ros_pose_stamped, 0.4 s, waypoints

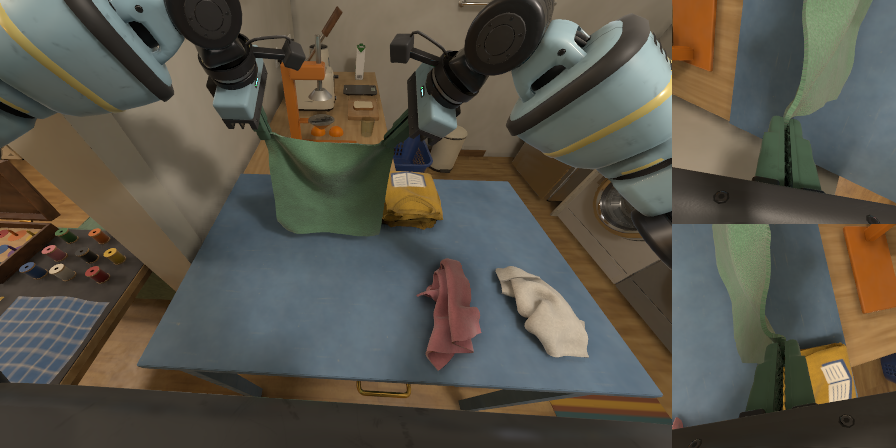R 598 -80 1118, 39 42 -82, 91 -1 42, 4. L 596 162 1128, 43 0 -90, -90 0 -43, 2. Base. Head 3 48. Camera 182 4 1334, 67 3 -74, 5 -100 0
right_pose: {position: {x: 0.5976, y: -0.0795, z: 1.1178}, orientation: {x: 0.646, y: 0.703, z: 0.298, w: 0.003}}
right_gripper: {position: 0.0044}
left_pose: {position: {x: 0.5956, y: 0.1619, z: 1.1277}, orientation: {x: -0.688, y: 0.691, z: -0.157, w: 0.154}}
left_gripper: {position: 0.0025}
base: {forward: 0.0000, left: 0.0000, turn_left: 0.000}
head: {pan: 0.052, tilt: 0.838}

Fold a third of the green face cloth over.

right_pose: {position: {x: 0.6014, y: -0.0816, z: 1.1141}, orientation: {x: 0.646, y: 0.703, z: 0.298, w: 0.003}}
right_gripper: {position: 0.0065}
left_pose: {position: {x: 0.5992, y: 0.1668, z: 1.1240}, orientation: {x: -0.682, y: 0.696, z: -0.181, w: 0.133}}
left_gripper: {position: 0.0000}
base: {forward: 0.0001, left: -0.0002, turn_left: 0.000}
